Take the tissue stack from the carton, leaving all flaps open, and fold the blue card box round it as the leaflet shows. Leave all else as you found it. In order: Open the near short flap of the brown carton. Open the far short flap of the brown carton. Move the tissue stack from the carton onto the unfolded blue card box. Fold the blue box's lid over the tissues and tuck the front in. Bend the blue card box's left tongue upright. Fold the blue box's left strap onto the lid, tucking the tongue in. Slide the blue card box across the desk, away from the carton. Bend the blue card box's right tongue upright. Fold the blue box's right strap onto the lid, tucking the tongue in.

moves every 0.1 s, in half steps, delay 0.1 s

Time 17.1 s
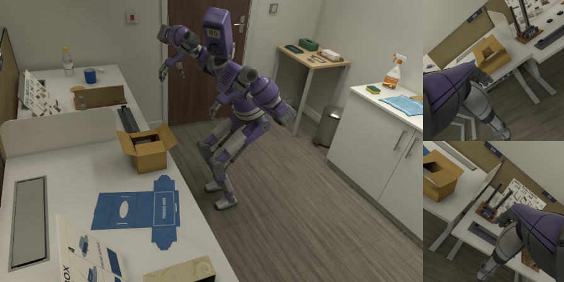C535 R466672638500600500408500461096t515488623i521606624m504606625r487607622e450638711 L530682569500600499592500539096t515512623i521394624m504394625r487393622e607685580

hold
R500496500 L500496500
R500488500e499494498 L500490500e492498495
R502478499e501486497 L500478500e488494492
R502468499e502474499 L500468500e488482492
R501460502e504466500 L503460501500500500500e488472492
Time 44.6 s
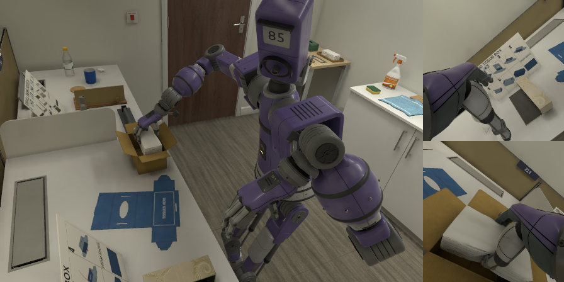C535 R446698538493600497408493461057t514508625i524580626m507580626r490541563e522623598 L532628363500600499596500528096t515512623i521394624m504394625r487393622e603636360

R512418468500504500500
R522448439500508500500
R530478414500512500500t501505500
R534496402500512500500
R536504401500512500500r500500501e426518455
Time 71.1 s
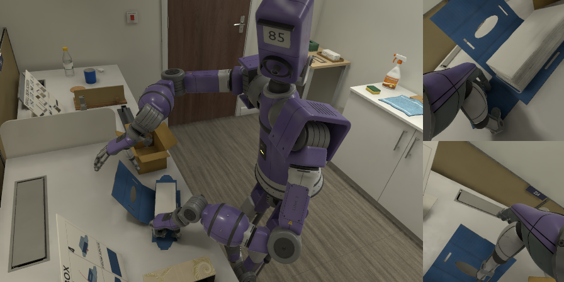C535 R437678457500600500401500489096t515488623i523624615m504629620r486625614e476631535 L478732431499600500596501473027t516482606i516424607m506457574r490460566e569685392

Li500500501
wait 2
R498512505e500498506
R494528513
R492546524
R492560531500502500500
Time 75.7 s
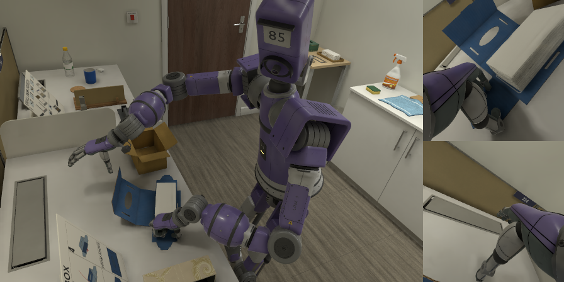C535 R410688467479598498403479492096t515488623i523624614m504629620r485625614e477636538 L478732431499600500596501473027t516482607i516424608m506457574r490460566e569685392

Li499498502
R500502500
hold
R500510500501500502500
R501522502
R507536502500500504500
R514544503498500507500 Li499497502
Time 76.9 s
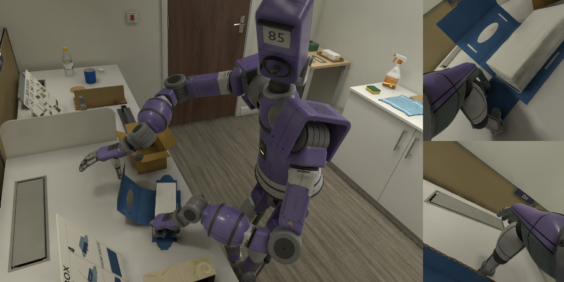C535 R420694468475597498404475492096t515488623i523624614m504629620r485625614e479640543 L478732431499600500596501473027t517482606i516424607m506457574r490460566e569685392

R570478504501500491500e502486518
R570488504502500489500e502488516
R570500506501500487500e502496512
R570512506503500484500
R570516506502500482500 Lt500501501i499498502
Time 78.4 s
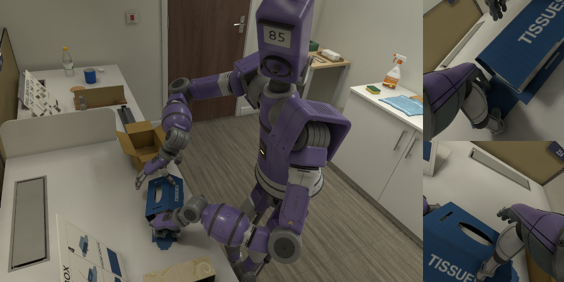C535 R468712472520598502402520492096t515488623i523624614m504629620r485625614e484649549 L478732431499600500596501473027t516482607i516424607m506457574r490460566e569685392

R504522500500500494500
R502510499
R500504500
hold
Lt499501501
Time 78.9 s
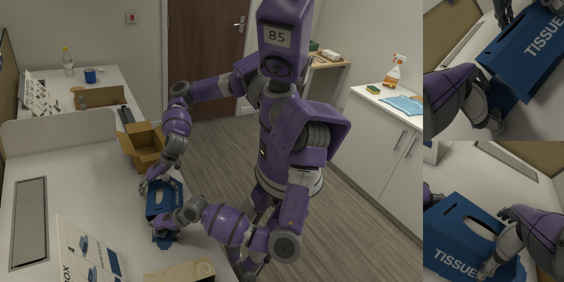C535 R470717473524597502403524492096t515488623i523624614m504629620r485625614e485651549 L478732431499600500596501473027t516482607i516424607m506457574r490460566e569685392

Rt499504501i498481510m500477506r503478508
Rt499505501
R502500499500500504500t499505502i498481509m500481505
R511502500500500513500t501504502i499490504m500491501r500494501
R517506500500500517500t500510503i500495502m500498500r500496500e502506499
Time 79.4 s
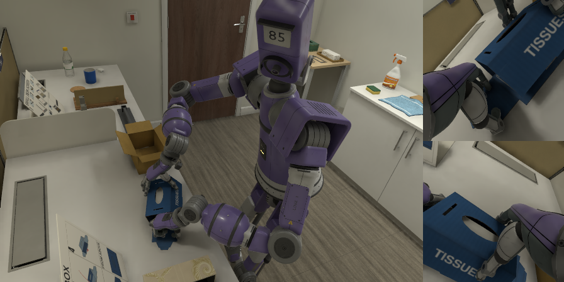C535 R470716473521598501403521492096t515489623i521608623m504606626r488604622e485651549 L478732431499600500596501473027t516482607i516424607m506457574r490460566e569685392

R520506501499500520500t500513503i500496502m500499500
R518506502497500520500t500512503
R518506502497500520500t500508502
R513504500499500515500i500494502m500499500r500496501
R506502498501500508500t499509501i500493502m500498500 Lt499501500
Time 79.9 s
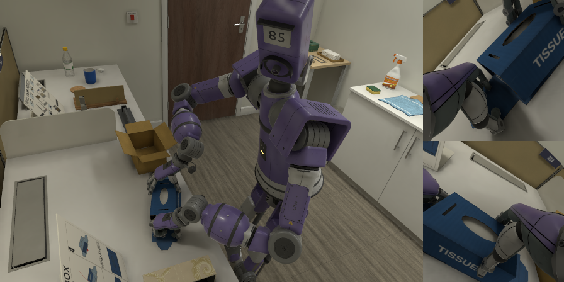C535 R474718473503600500400503492096t516494625i521607624m504605626r488603621e486654549 L478732431499600500596501473027t516482607i516424607m506457574r490460566e569685392

Rt499511502m500497500 Li499499502
R500500500i500495502m500498500
Rt499507501i500497501m500499500r500498500
Rt499504501i500498501m499500500
R500502500499500503500t499505501i500495502r500497501
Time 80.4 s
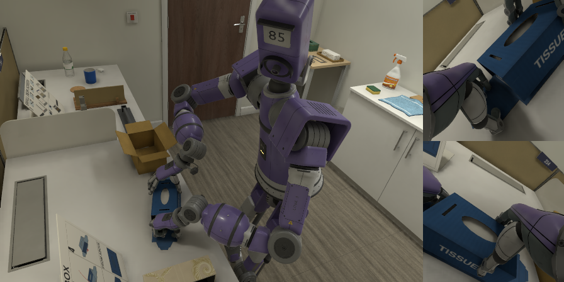C535 R474718473501600500400501492096t515494625i521607624m504603626r488602621e487655548 L478732431499600500596501473027t516482606i516424608m506457574r490460566e569685392

R500506500500500506500t499507501i500497501
R500508500500500511500t500510502m500499500
R500510500500500513500t499512502i500495502 Lt500501501
R500510500500500513500t499508501i500496501r500499500
R500514500498500511500t499507501
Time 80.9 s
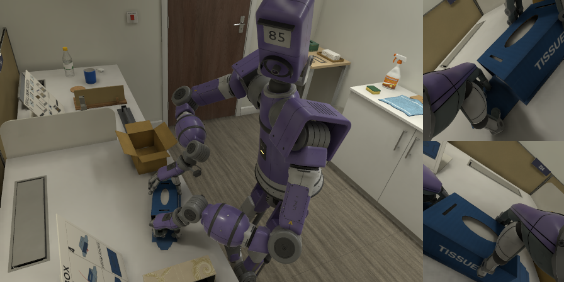C535 R474719473493600500401493492096t515494625i521607624m503603626r487602622e488656548 L478732431499600500596501473027t516482606i516424608m506457574r490460566e569685392

R502518499498500511500t500507501 Li499498502
R503518501500500513500t501507502i500497501
R501518502502500510500t501507502m501501500 Lt499500501
Rt501507502
Rt501507502i500497501
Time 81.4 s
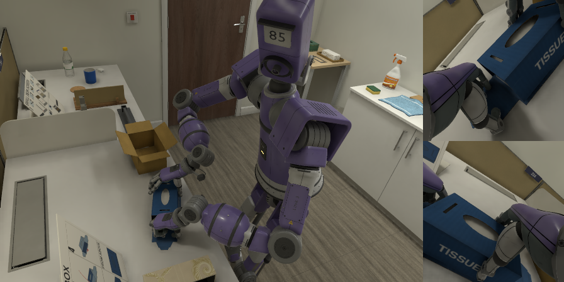C535 R474720473483598498402483493096t514489623i521607624m504603626r487602622e489659547 L478732431499600500596501473027t516482607i516424608m506457574r490460566e569685392

Rt501509502
Rt502511503m500499500
R501514502t501506502i500498501
R501516502500500496500t500499500i500499500m500501500r500499500 Lt500501501
R501518502i500499500r500501500e497498499
R501518502501500497500t500499500 Li500499501
R501518502t501502501i500495502r500499500
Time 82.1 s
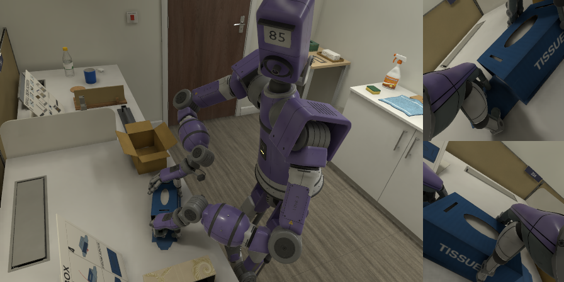C535 R474721473483599498402483493096t514487623i521610622m504604626r487603621e489659547 L478732431499600500596501473027t516482607i516424608m506457574r490460566e569685392

Rt501510503i500492503m500498500
hold
Ri500491503r500498500
Rt500509503
R501514502502500499500t500511503i500490504
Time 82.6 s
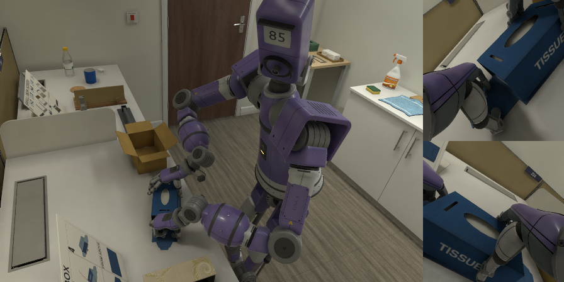C535 R474721473482598498402482493096t514487623i521611622m504602626r487601621e489659547 L478733431499600500596501473027t516482606i516424607m506457574r490460566e569685392

R503516501501500504500 Li500500502
R503518501502500506500t501514504i500489504m500499500r500498500
R501518502501500508500t501514504i500489504m500498500r500497501 Lt500502501
R499518503502500510500t501516504i500488504
R496520501502500510500t501516504
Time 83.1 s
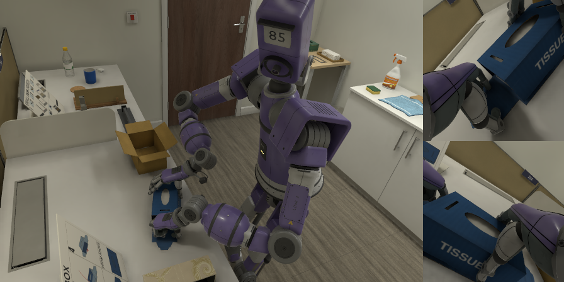C535 R474722473476597497403476493096t514487623i521610623m504601626r487602621e490661546 L478732431499600500596501473027t516482607i516424608m506457574r490460566e569685392

R496520501502500510500t501514504i500490504m499500500r500498500
Rt501514504 Lt499502500
hold
Ri500489504r500498501
hold
R496514501502500499500
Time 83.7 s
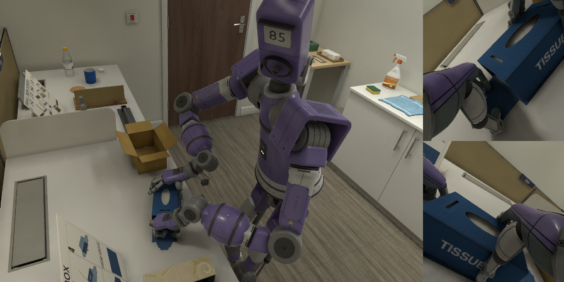C535 R474722473472596497404472493096t514484622i521610623m504601626r487602622e490662545 L478732431499600500596501473027t516482606i516424608m506457574r490460566e569685392

R496510501
R496506501503500497500
R497502503502500495500
Rt500509502i500490503r501499500
R498504501t500506502i500492503m501501500r501500500
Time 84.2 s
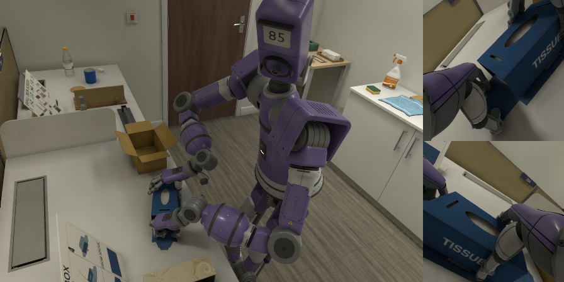C535 R474722473474597498404474492096t515490624i521609623m504602626r487602622e490661546 L478732432499600500596501473027t516482606i516424608m506457574r490460566e569685392

Rt499503501i500493503
R499506503501500497500t499501500i500494502m500502500
Rt499501501i500495502
Rt499505502r500499500
Rt499510503i500493503m500499500
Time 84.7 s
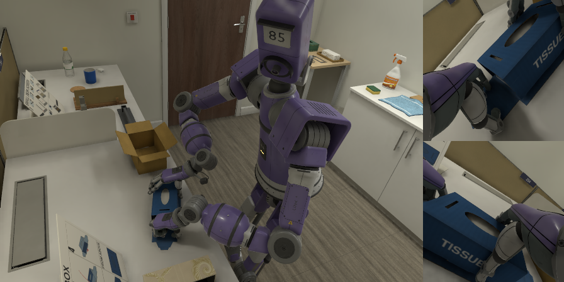C535 R474721473474597498404474492096t515485622i521609623m504603626r488602622e490661546 L478732432499600500596501473027t516482606i516424608m506457574r490460566e569685392

hold
R498504501500500500500r500498500 Lt500501500
R498504501501500502500t500507502i500492503r500497501 Lt500501501
R498502501501500504500t500506502i500491503r500496501 Li500498501
R500502500501500502500t499506502m500499500
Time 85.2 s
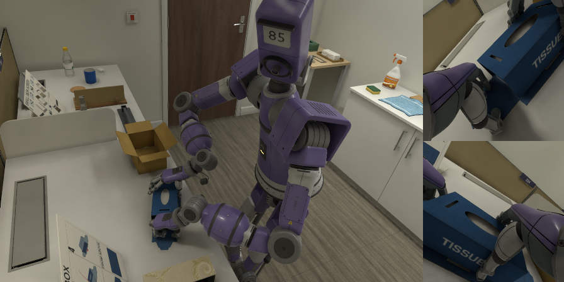C535 R474722473473596498404473492096t515489623i521608623m504602626r488602622e490662546 L478732431499600500596501473027t516482607i516424608m506457574r490460566e569685392

Rt499507502
Rt499509502
Rt499511503i500491503m500499500
Rt498511503
R498506501t498514503i499486504m500494500r500498500
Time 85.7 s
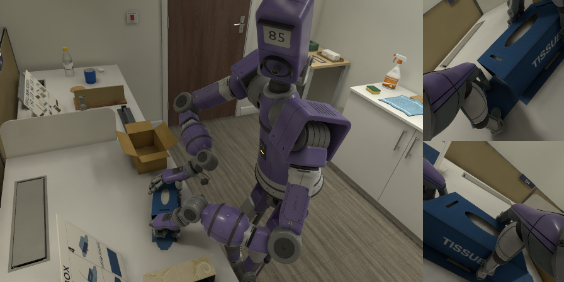C535 R474722473472596498404472492096t515491624i521608623m504601626r488602622e490662545 L478732431499600500596501473027t516482607i516424607m506457574r490460566e569685392

R498510501i499484504r500496501 Lt499501500
R501512502r500495501
R503514501500500500500t499515503i500486504r500494501
R503516501501500502500t499510502i500489503m500497500r500498500 Li499499502
R505516502501500502500t499507502i500490503m501498500 Lt499501501
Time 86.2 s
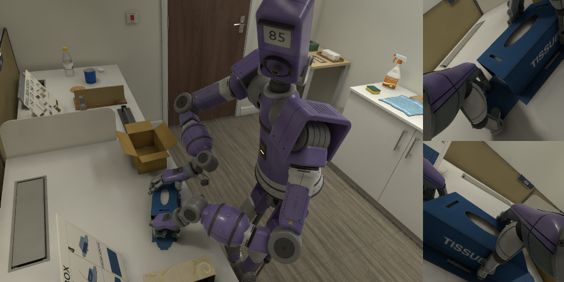C535 R474722473470595497405470493096t514492624i521607624m504600625r487602622e490662545 L478733431499600500596501473027t516482606i516424607m506457574r490460566e569685392

Rt500505501i500491503m501499500
R501516502502500499500t500503501i500493503
Rt501502501m500500501
Rr500496501
Rt501507502i500488504m500498500 Li499500502
R503510501502500493500t501511503i500486505m500496500r500495501
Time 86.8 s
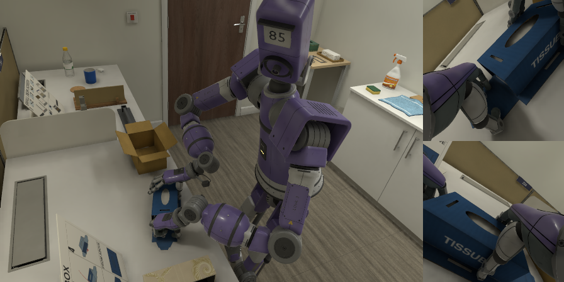C535 R474722473468595497406468493096t514491624i521609623m504601626r488602621e491663545 L478732431499600500596501473027t516482607i516424608m506457574r490460566e569685392

R503506501503500490500t501514503i500484505m500495500r500495501e494492500
R501504502502500489500r500494501 Lt499501501
R501502502502500489500t500513503i499485504
Rt500510502i499486504m500496500
Rt499508502i499488504r500496501
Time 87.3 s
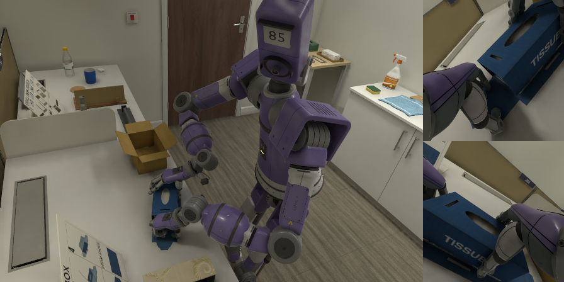C535 R474722473474596498404473492096t515493624i521607624m504600626r488601622e490661545 L478732432499600500596501473027t516482607i516424608m506457574r490460566e569685392

R500506500t499507502i500489503m500497500r500498501
Rt500505501i500491503m500498500 Li499499501
Rt500507502i500490503r500496501
Rt500505501i500491503m500498500r500499500
R503508501r500497501 Lt500501500
R505510502i500492503r500499500
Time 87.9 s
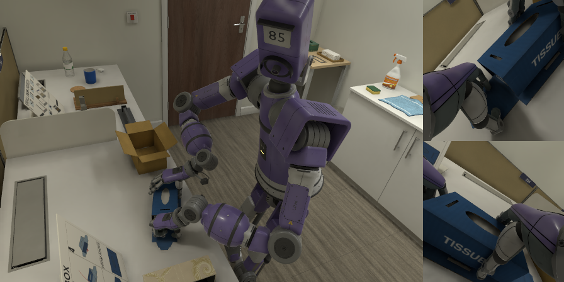C535 R474722473474596498404474493096t514491624i521608623m504600626r488602622e490661545 L478732431499600500596501473027t516482607i516424607m506457574r490460566e569685392

R505512502t500506502i500490503r500497501
R504516500500500496500t500505502i499491503r500498500
R503518501m500499500
R503520501
Rt500515504i500483505m500495501r500496501
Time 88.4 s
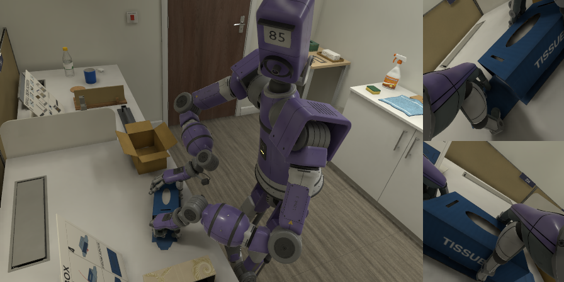C535 R475722473473596497404473493096t514489623i521610622m504601625r487602622e490662545 L478733431499600500596501473027t516482606i516424607m506457574r490460566e569685392

Rt500525504i500476506m501491500r500494501 Lt500501501
Rt501528504m501490500r500493501
Rt500521503i500479505m500491500
Rt500510502i500484505m500494501r500497501
Rt500505501i500485504m500495500
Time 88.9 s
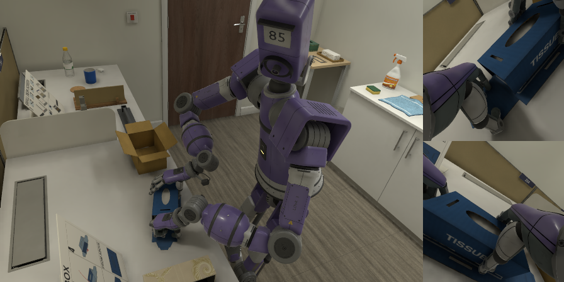C535 R475722473473596497404472493090t514499626i521608623m504600625r487602621e490662545 L478733431499600500596501473027t516482606i516424607m506457574r490460566e569685392

R503514501t500503501i500491503m500497500r500498501
R503508501t500504501i500495502m500499500r500499500
R501506502t500505501i500497501m500501500r500501500
Rt500506502i500498501m500501500r500501500
Rt500504501i500499501m500502500r500502500 Li500500502
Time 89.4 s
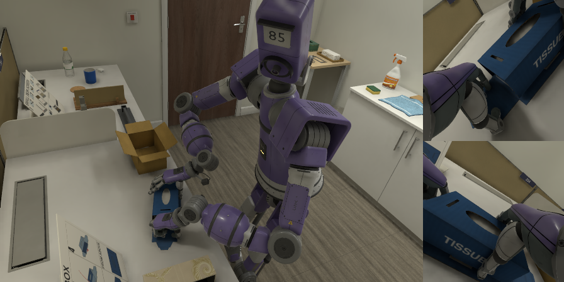C535 R475722473474597497404474493096t514492624i521613621m504602625r487604622e490662546 L478733431499600500596501473027t516482606i516424607m506457574r490460566e569685392

Rt500503501i500499501m500502500r500502500
Rm500501500
Rt500505501
Rt500505501i500495502
Rt499505501
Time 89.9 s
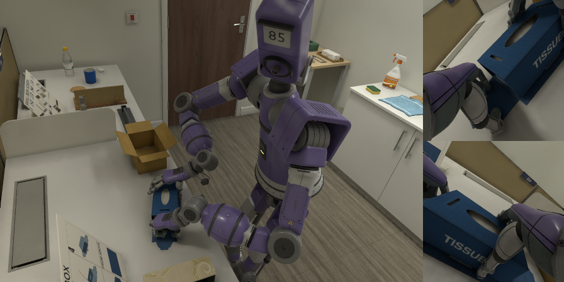C535 R475723473475597498404475492096t514493624i521614621m504605625r487607621e490662546 L478732431499600500596501473027t516482607i516424608m506457574r490460566e569685392

R500504500501500502500t499505501i500495502
R500506500500500506500r500498501
R502508499499500509500i499495502 Li499499501
R502508499499500509500t499504501
R500508500500500506500 Lt499501500
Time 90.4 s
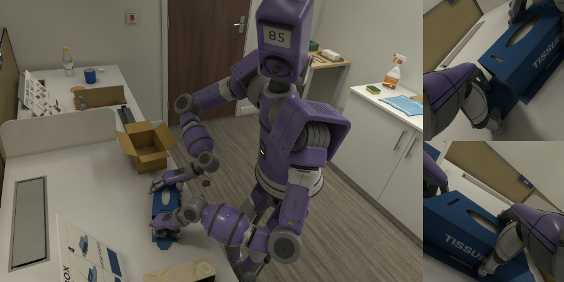C535 R475723473470595498405470493096t514495625i521612621m504605625r487607622e491663545 L478732431499600500596501473027t516482607i516424608m506457574r490460566e569685392

R500508500500500504500
hold
R498506501501500502500t500505501i500494502r500498500
R498506501i500492502
Rt501505501i500491503
Ri500491503
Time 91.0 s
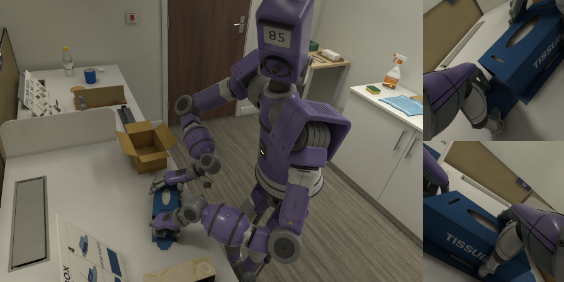C535 R475723473467594497406467493096t513495625i521609622m504605625r487606621e491664544 L478733431499600500596501473027t516482606i516424607m506457574r490460566e569685392

Rt501505501i500488504
Rt501506501
Ri500488504 Lt500501501
Rt501507501
Ri500490503
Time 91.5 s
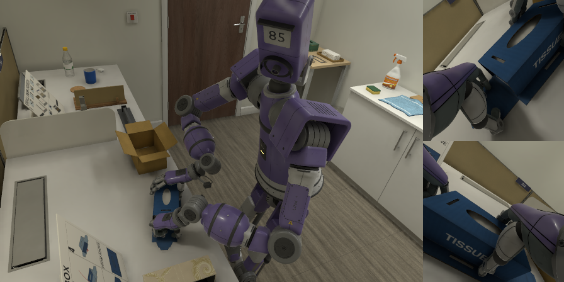C535 R475723473466594497406466493095t514496625i521607623m504605625r487605622e491664544 L478733431499600500596501473027t516482606i516424607m506457574r490460566e569685392

Rr500501500
Rt501506501
hold
hold
hold
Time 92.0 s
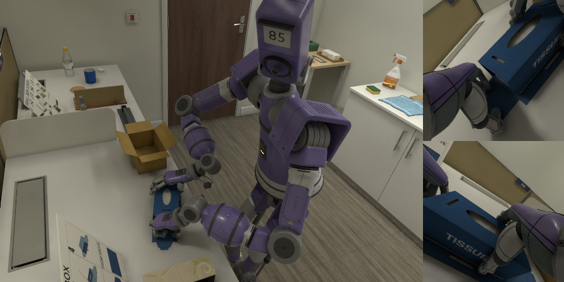C535 R475723473465594497406465493093t514498625i521606623m504605625r487606622e491664544 L478733431499600500596501473027t516482607i516424607m506457574r490460566e569685392

Rt501504501
Rt501502500
Ri499491503
hold
Li500499502
Lt500501500
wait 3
Li499499502
hold
hold
Ri500491502
hold
